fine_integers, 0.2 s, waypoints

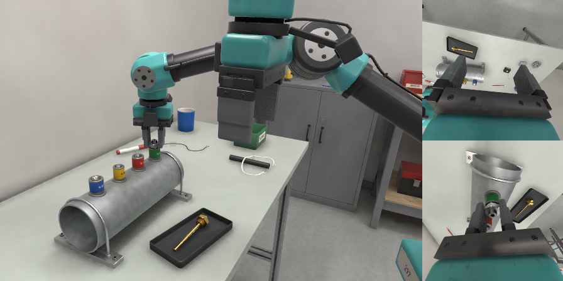R 796 -244 996, 0 0 -100, -98 -18 1, 26. L 519 108 1188, 0 0 -100, 23 97 0, 94. Camera 488 500 1305, 19 -92 -35, -98 -22 4
79624,-24414,99594,24101,-20091,-49,2635,51910,10798,118829,3703,31195,-16,9400

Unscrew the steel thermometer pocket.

79609,-24373,99520,27997,-14153,-34,1996,51912,10798,118829,3702,31195,-16,9400
